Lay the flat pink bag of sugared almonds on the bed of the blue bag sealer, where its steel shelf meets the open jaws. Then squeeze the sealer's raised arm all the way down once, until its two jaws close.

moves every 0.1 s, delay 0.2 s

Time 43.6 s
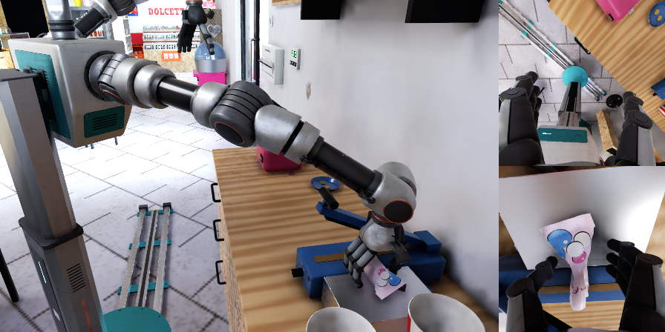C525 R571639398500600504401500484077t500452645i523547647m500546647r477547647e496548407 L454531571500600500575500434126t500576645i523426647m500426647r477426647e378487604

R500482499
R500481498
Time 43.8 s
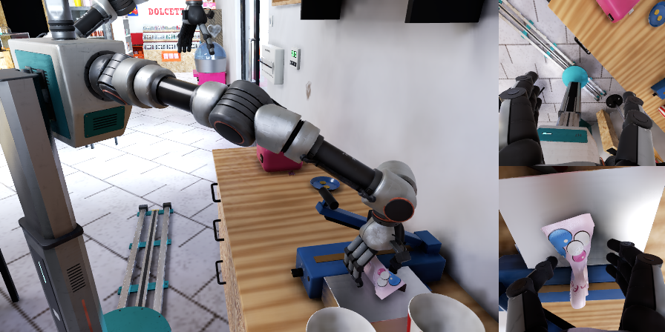C525 R571638397500600504401500484077t500452645i523547647m500546647r477547647e496547407 L454531571500600500575500434126t500576645i523426647m500426647r477426647e378487604

R500479497
R500478496
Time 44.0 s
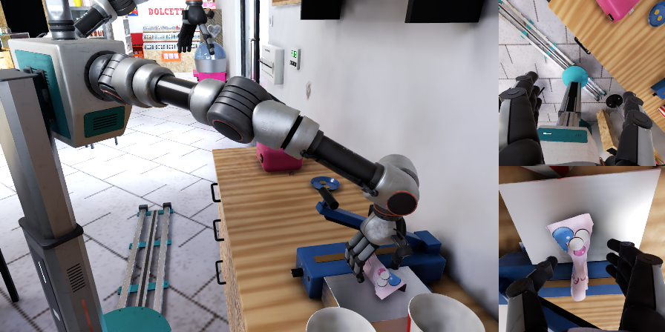C525 R571634397500600504401500484077t500452645i523547647m500547647r477547647e495545406 L454531571500600500575500434126t500576645i523426647m500426647r477426647e378487604

R500473492
R500472491
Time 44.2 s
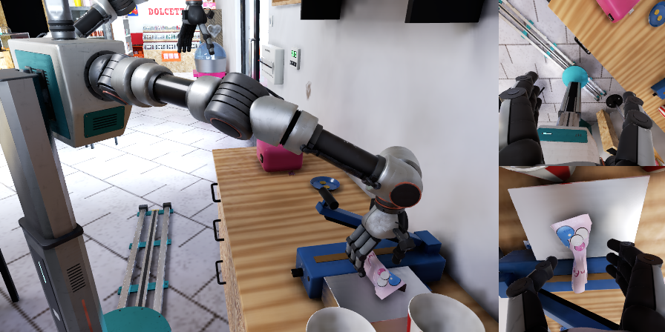C525 R571629397500600504401500484077t500452645i523547647m500547647r477547647e494543404 L454531571500600500575500434126t500576645i523426647m500426647r477426647e378487604

R499477492
R500486495
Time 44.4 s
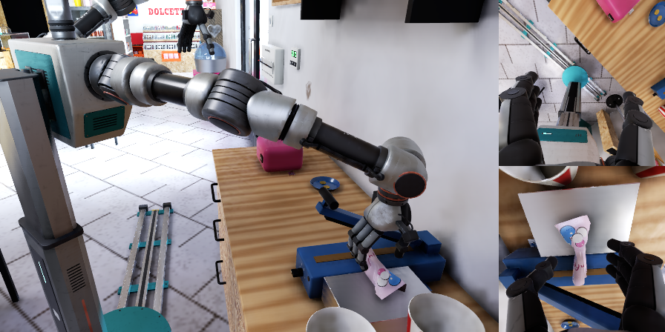C525 R571623395500600504401500484077t500452645i523547647m500547647r477547647e492540403 L454531571500600500575500434126t500576645i523426647m500426647r477426647e378487604

R501494498
hold
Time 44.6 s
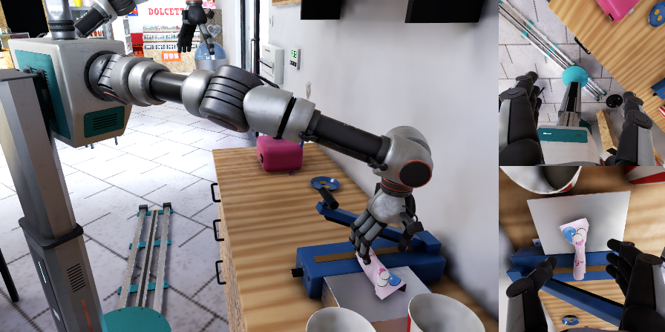C525 R571617393500600504401500484077t500452645i523547647m500547647r477547647e491538402 L454531571500600500575500434126t500576645i523426647m500426647r477426647e378487604

R500500500
hold
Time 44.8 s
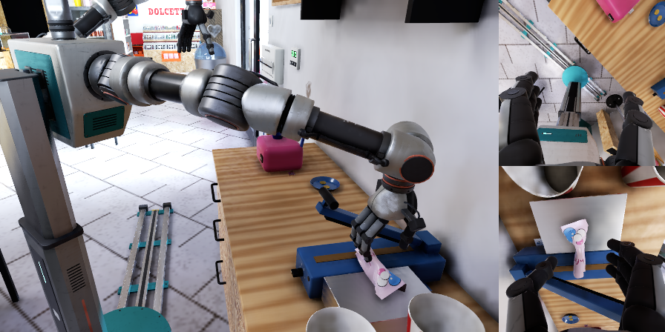C525 R571616392500600504401500484077t500452645i523547647m500547647r477547647e491538402 L454531571500600500575500434126t500576645i523426647m500426647r477426647e378487604

R499499500500501500500t500504500i500496500m500497500r500496500
R499497500500503500500t500510500i500491500m500491500r500490500
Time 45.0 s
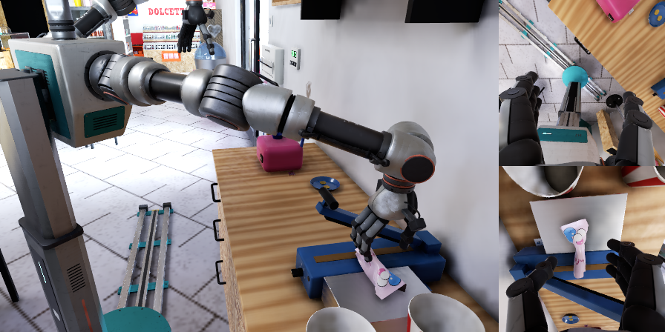C525 R571616393500600504401500484077t500452645i523547647m500547647r477547647e491538402 L454531571500600500575500434126t500576645i523426647m500426647r477426647e378487604

R499495499500505500500t500512500i500488500m500488500r500488500
R498491499500508500500t500507500i500494500m500494500r500494500
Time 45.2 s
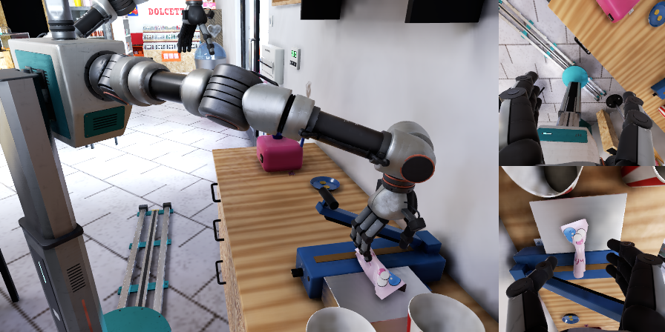C525 R571616393500600504401500485075t500453645i523545647m500546647r477545646e491538401 L454531571500600500575500434126t500576645i523426647m500426647r477426647e378487604

R497486499500512500500t500507500i500496500m500497500r500496500e493495492
R495482499499516500500t500502500i500497500m500497500r500497500
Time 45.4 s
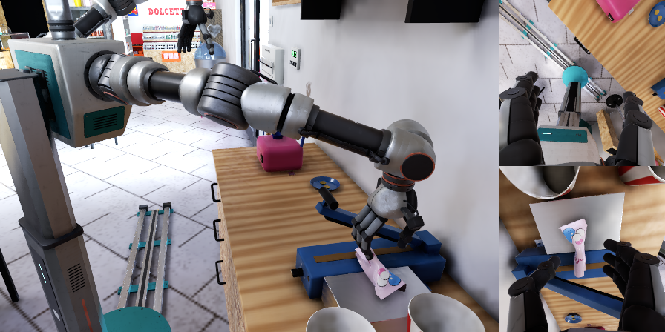C525 R571614392500600504401500490061t500460645i523538647m500538647r477538647e490537400 L454531571500600500575500434126t500576645i523426647m500426647r477426647e378487604

R494480498499518501500t500503500i500498500m500498500r500498500
R494480498500519501500t500512498i500493499m500492499r500493499
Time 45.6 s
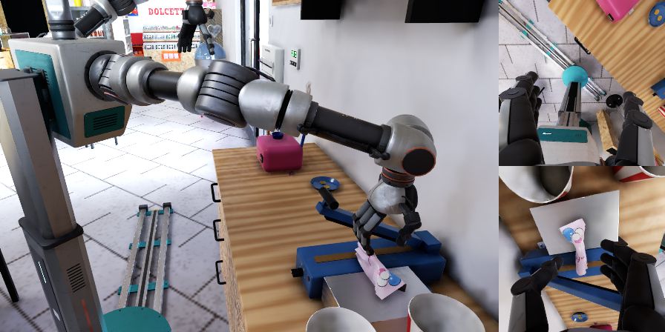C525 R570612392500600504400500497058t500462645i523537647m500537647r477537647e489536399 L454531571500600500575500434126t500576645i523426647m500426647r477426647e378487604

R495480499500519500500t500502500i500498500m500497500r500498500
R495481500500518500500m500499500
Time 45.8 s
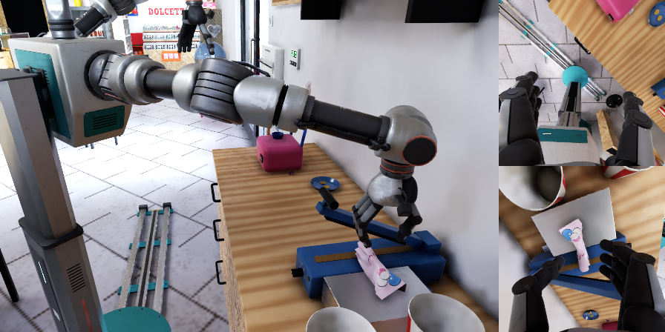C525 R569606392500600503401500515054t500464645i523535647m500535647r477535647e486533397 L454531571500600500576500434126t500576645i523426647m500426647r477426647e378487604

R495482500500518500500m500501500
R494484500500519501500
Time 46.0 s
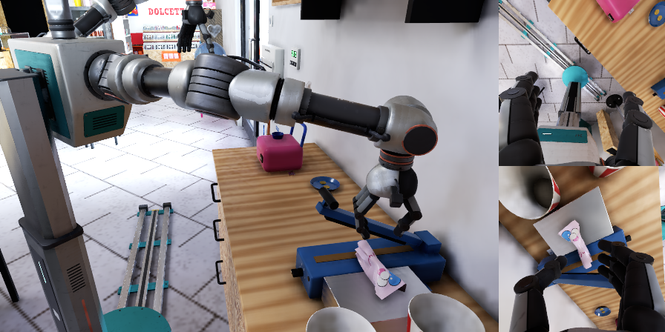C525 R568603391501600502403500526046t500469644i523532646m500532646r477532646e485532396 L454531571500600500575500434126t500576645i523426647m500426647r477426647e378487604

R494485501500519501500
R494486503500518500500
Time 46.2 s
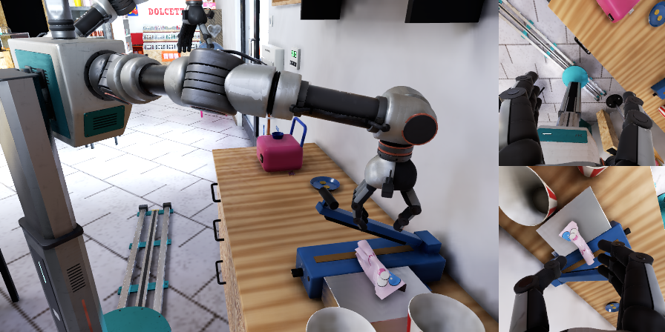C525 R566598391501600502410500543049t500466645i523533647m500533647r477533647e483529394 L454531571500600500575500434126t500576645i523426647m500426647r477426647e378487604

R493486504500518500500
R492486505500519500500
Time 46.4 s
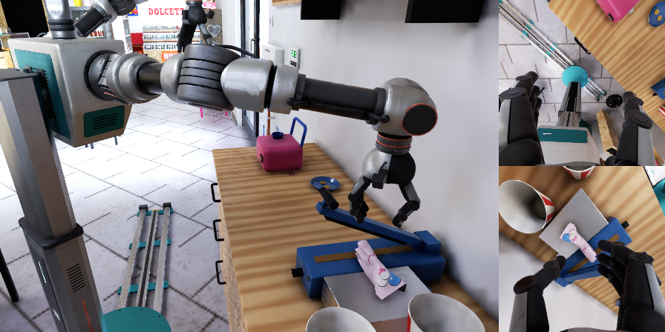C525 R565595392501600502417500556050t500466645i523533647m500533647r477533647e481527393 L454531571500600500575500434126t500576645i523426647m500426647r477426647e378487604

R490487507500519501500e490494494
R488489510500519501500
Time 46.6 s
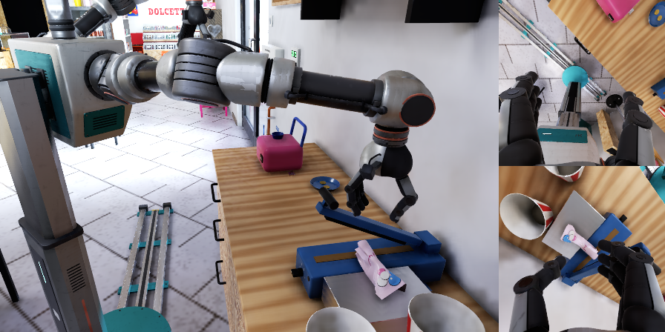C525 R563592393502600501426500567050t500466645i523533647m500533647r477533647e479524392 L454531571500600500575500434126t500576645i523426647m500426647r477426647e378487604

R488491513500519501500
R487494515500518501500
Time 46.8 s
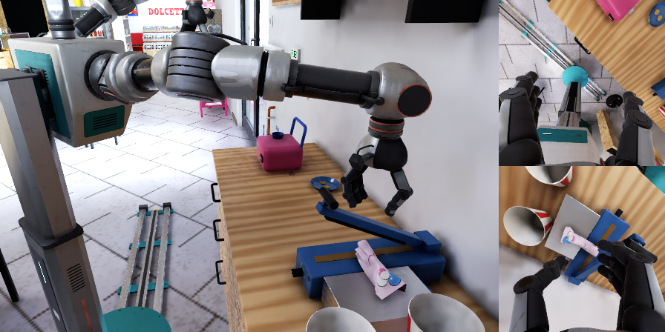C525 R562589394501600501434500575050t500466645i523533647m500533647r477533647e478524391 L454531571500600500576500434126t500576645i523426647m500426647r477426647e378487604

R487497516500518501500
R487499516500519501500
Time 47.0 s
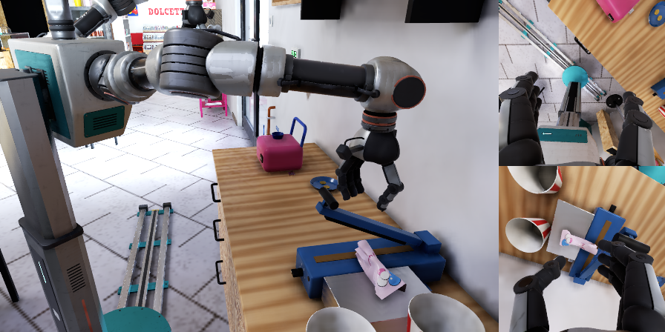C525 R559587397501600500445500584050t500466645i523533647m500533647r477533647e476521390 L454531571500600500575500434126t500576645i523426647m500426647r477426647e378487604

R488500516500518500500
R490501512500516500500
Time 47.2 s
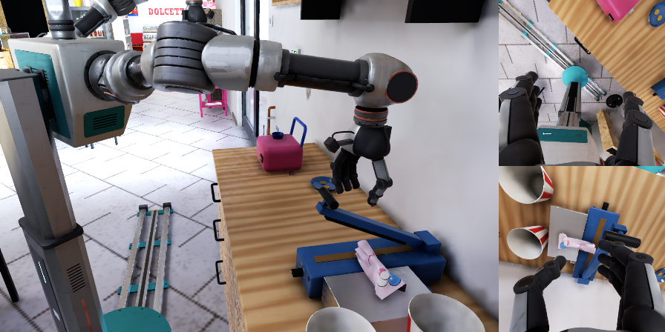C525 R555586401501600500461500592050t500466645i523533647m500533647r477533647e473518389 L454531571500600500575500434126t500576645i523426647m500426647r477426647e378487604

R492502509501513501500
R494505507501508501500
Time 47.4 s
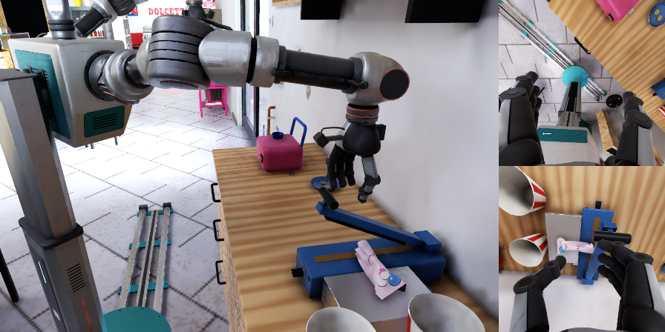C525 R553586405501600499474501597050t500466645i523533647m500533647r477533647e471517388 L454531571500600500575500434126t500576645i523426647m500426647r477426647e378487604

R495508505500503500500
R497512503500501500500
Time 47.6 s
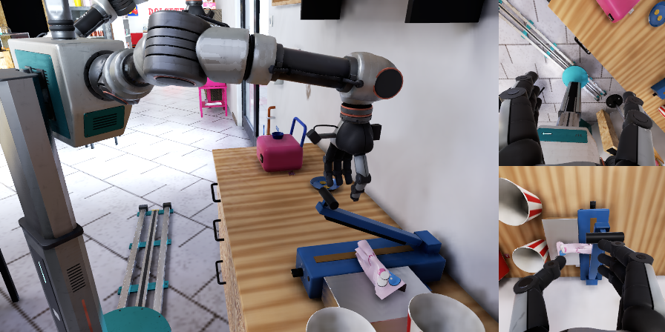C525 R551587406500600500481500598050t500466645i523533647m500533647r477533647e471516388 L454531571500600500575500434126t500576645i523426647m500426647r477426647e378487604

R498515501
R497516500
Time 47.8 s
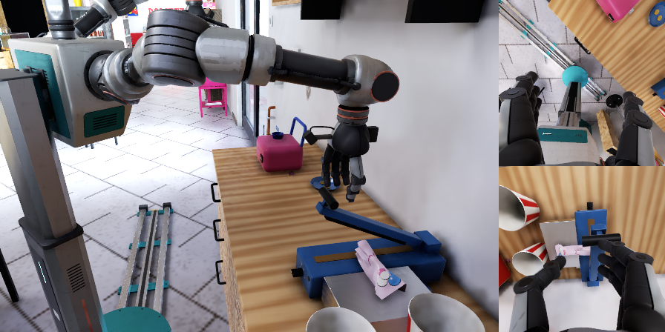C525 R550589408500600500484500599050t500466645i523533647m500533647r477533647e471516388 L454531571500600500575500434126t500576645i523426647m500426647r477426647e378487604

R495517499
R492521498e496505496
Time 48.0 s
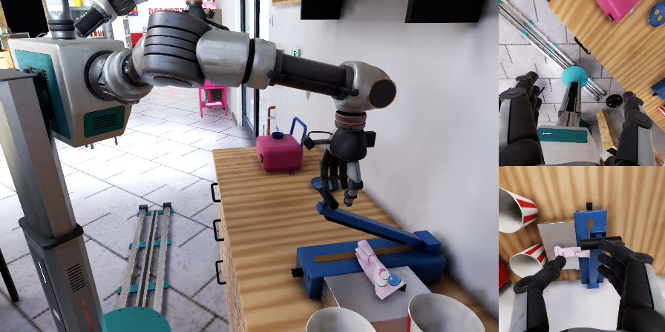C525 R550592408500600500484500599050t500466645i523533647m500533647r477533647e471517388 L454531571500600500575500434126t500576645i523426647m500426647r477426647e378487604

R489529498e495507495
R489532497m500501501
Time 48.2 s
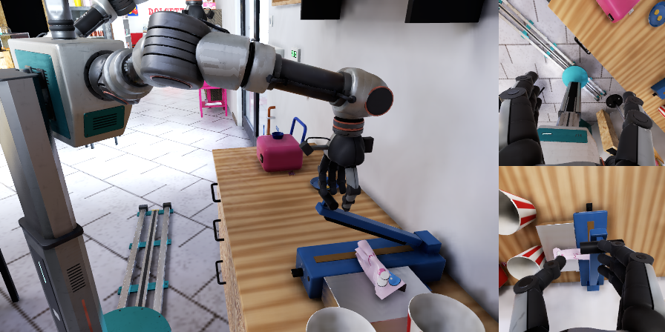C525 R549595408500600500484500599049t500466645i523532646m500533646r477533647e470517388 L454531571500600500575500434126t500576645i523426647m500426647r477426647e378487604

R490533497m500502502
R491534497i500503501
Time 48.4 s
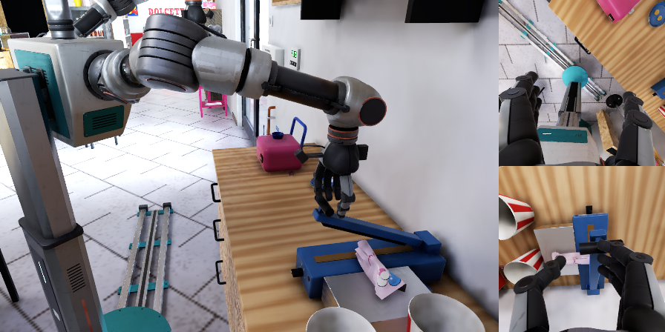C525 R546600408501600501485499599048t500466645i523531646m500532645r477533647e469518386 L453531572500600500576500434126t500576645i523426647m500426647r477426647e378487604

R493534498
R494533498m500503503
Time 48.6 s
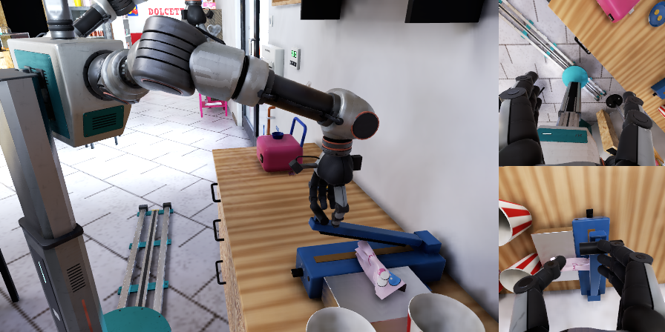C525 R544605407501600501485499599049t500466645i523532646m500532645r477533647e469519386 L453531572500600500575500434126t500576645i523426647m500426647r477426647e378487604

R496532498
R497530498m500504503
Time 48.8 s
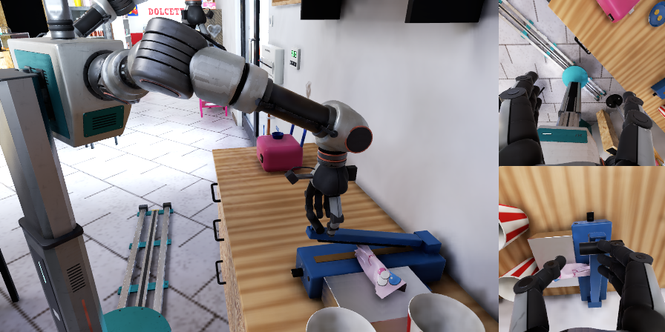C525 R542611407500600501485499599048t500466645i523532646m500532645r477533647e469520386 L453531572500600500575500434126t500576645i523426647m500426647r477426647e378487604

R498527498i500503500m500504503
R499524499m500504503
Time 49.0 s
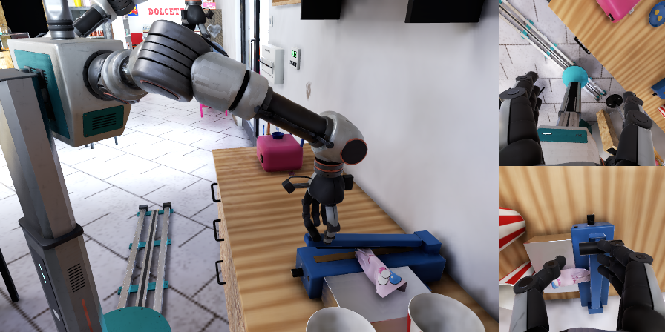C525 R541617407500600502485498599048t500466645i523532647m500531646r477533647e470521386 L453531572500600500575500434126t500576645i523426647m500426647r477426647e378487604

R500522499m500505503
R500520498i500503501
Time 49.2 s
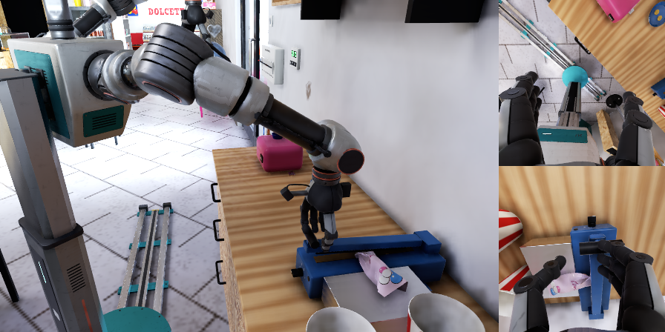C525 R540621407500600502485498599049t500466645i523533646m500532646r477533647e471523386 L453531572500600500575500434126t500576645i523426647m500426647r477426647e378487604

R500520498e506509502
R500520499
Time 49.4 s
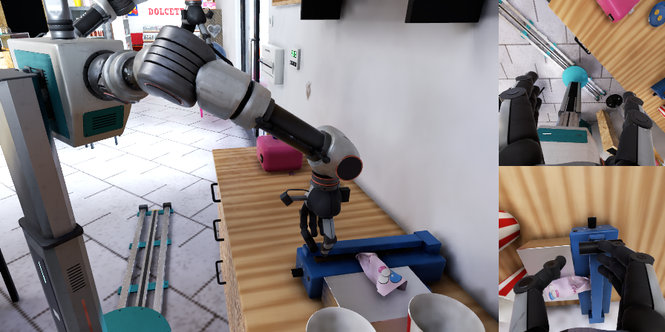C525 R540624407500600502485498599049t500466645i523533646m500532646r477533647e472523387 L453531572500600500575500434126t500576645i523426647m500426647r477426647e378487604

R501520498i500503502m500505503
R501520498m500506503
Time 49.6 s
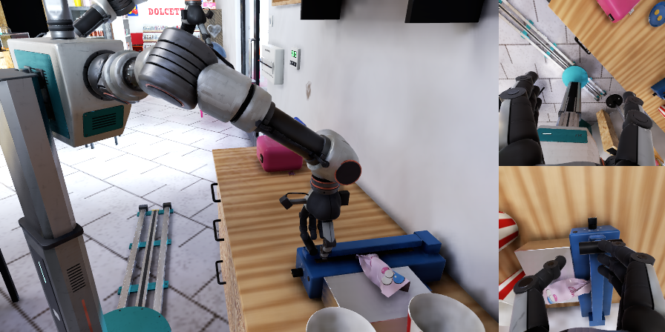C525 R540625407500600502485498599049t500466645i523533646m500532646r477533647e472524386 L453531572500600500575500434126t500576645i523426647m500426647r477426647e378487604

Ri500505503m500507503
Rm500508503
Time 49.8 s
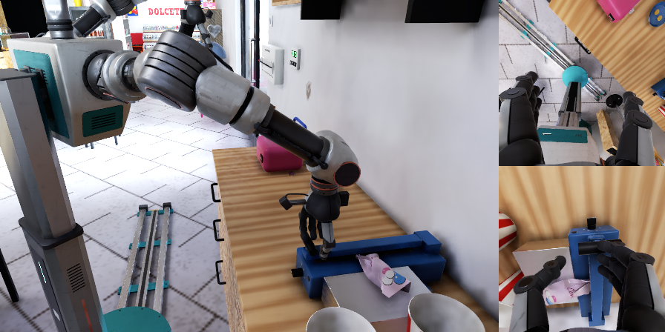C525 R540625407500600503485497599048t500466645i523532645m500531646r477533647e472525386 L453531572501600500575499434126t500576645i523426647m500426647r477426647e378487604

hold
Ri500506503m500509503
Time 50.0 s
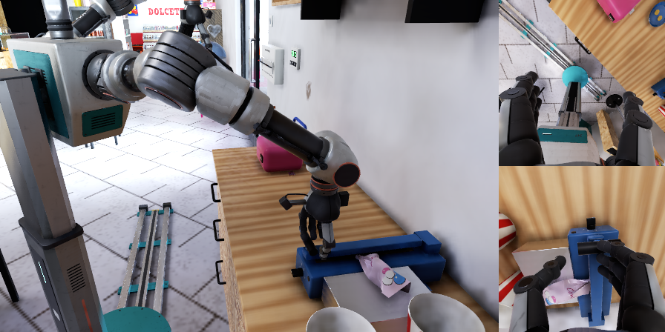C525 R540625407500600504485496599047t500466645i523531645m500531646r477533647e472525386 L453531572501600500575499434126t500576645i523426647m500426647r477426647e378487604

Ri500506504m500509504
Ri500507504m500510504
